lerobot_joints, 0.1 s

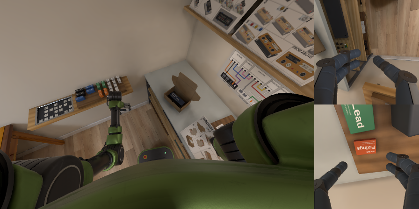R joints 82 17 63 -42 -73 -74, 85 -754 89, 3 -22 -97, 99 12 0, 74, tips 0 -46 145, 12 45 146, -12 45 147. L joints -4 6 97 -19 -101 -86, 516 170 188, 8 -37 -93, -2 93 -37, 23, tips 0 21 146, 12 -19 147, -12 -20 147. Torso joints 789. Base. Camera 96 -14 995, 46 -8 -89, -18 -98 0
{"right_j1.pos": 81.9, "right_j2.pos": 17.3, "right_j3.pos": 62.8, "right_j4.pos": -42.3, "right_j5.pos": -73.3, "right_j6.pos": -73.9, "right_grip.pos": 58, "right_thumb_x.pos": 0.0, "right_thumb_y.pos": -46.0, "right_thumb_z.pos": 145.3, "right_index_x.pos": 11.5, "right_index_y.pos": 44.8, "right_index_z.pos": 146.4, "right_middle_x.pos": -11.5, "right_middle_y.pos": 44.9, "right_middle_z.pos": 146.6, "left_j1.pos": -4.4, "left_j2.pos": 5.9, "left_j3.pos": 97.0, "left_j4.pos": -18.7, "left_j5.pos": -100.8, "left_j6.pos": -85.9, "left_grip.pos": 19, "left_thumb_x.pos": 0.0, "left_thumb_y.pos": 20.8, "left_thumb_z.pos": 145.8, "left_index_x.pos": 11.5, "left_index_y.pos": -19.4, "left_index_z.pos": 146.5, "left_middle_x.pos": -11.5, "left_middle_y.pos": -20.1, "left_middle_z.pos": 146.6, "t1.pos": 788.6, "forward.pos": 0.0, "left.pos": 0.0, "turn_left.pos": 0.0}

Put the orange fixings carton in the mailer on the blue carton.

{"right_j1.pos": 81.9, "right_j2.pos": 18.4, "right_j3.pos": 60.0, "right_j4.pos": -42.6, "right_j5.pos": -72.5, "right_j6.pos": -73.5, "right_grip.pos": 59, "right_thumb_x.pos": 0.0, "right_thumb_y.pos": -45.5, "right_thumb_z.pos": 145.3, "right_index_x.pos": 11.5, "right_index_y.pos": 44.4, "right_index_z.pos": 146.4, "right_middle_x.pos": -11.5, "right_middle_y.pos": 44.5, "right_middle_z.pos": 146.6, "left_j1.pos": -4.5, "left_j2.pos": 5.9, "left_j3.pos": 97.1, "left_j4.pos": -18.7, "left_j5.pos": -100.8, "left_j6.pos": -85.9, "left_grip.pos": 19, "left_thumb_x.pos": 0.0, "left_thumb_y.pos": 20.8, "left_thumb_z.pos": 145.9, "left_index_x.pos": 11.5, "left_index_y.pos": -19.8, "left_index_z.pos": 146.6, "left_middle_x.pos": -11.5, "left_middle_y.pos": -20.5, "left_middle_z.pos": 146.5, "t1.pos": 788.5, "forward.pos": 0.1, "left.pos": 0.1, "turn_left.pos": 0.0}
